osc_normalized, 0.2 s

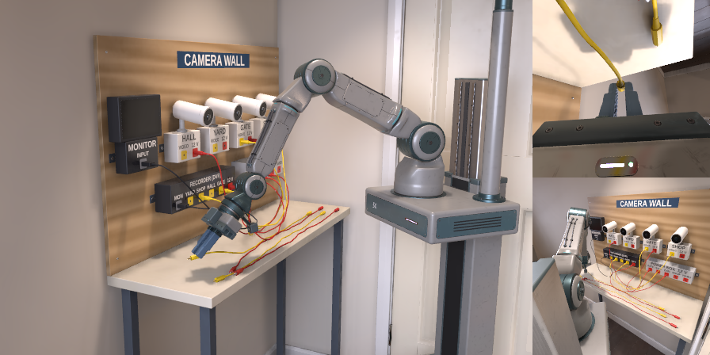R 752 35 71, 69 15 -71, -24 97 -4, 11. Base. Camera 1075 1418 542, -34 -92 -19, -94 35 0

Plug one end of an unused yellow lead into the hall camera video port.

[-0.047, -0.009, 0.204, -0.120, 0.109, -0.144, 1.00, 0.000, 0.000, 0.000]
